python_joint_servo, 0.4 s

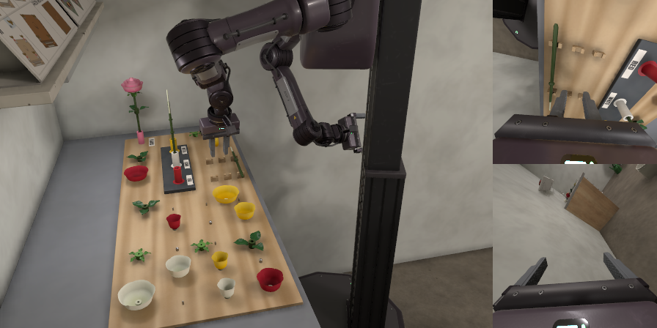R joints 37 13 -142 81 -79 14 -167, -102 -291 883, -82 -55 -18, -21 57 -79, 110. L joints 79 32 -115 110 -47 -22 99, 380 40 949, 13 -24 -96, 88 48 0, 30. Torso joints 904. Base. Camera 71 1252 1552, 16 -87 -46, -99 -16 -4
right.servo_j([0.640, 0.233, -2.477, 1.421, -1.374, 0.244, -2.911])
right.gripper.move(0.110)
left.servo_j([1.378, 0.557, -2.010, 1.924, -0.820, -0.392, 1.721])
left.gripper.move(0.030)
torso.move(0.904)
base.move(0.000, 0.000, 0.000)

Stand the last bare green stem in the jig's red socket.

right.servo_j([0.641, 0.235, -2.476, 1.426, -1.373, 0.243, -2.909])
left.servo_j([1.439, 0.238, -1.993, 1.812, -1.176, -0.227, 1.972])
torso.move(0.903)
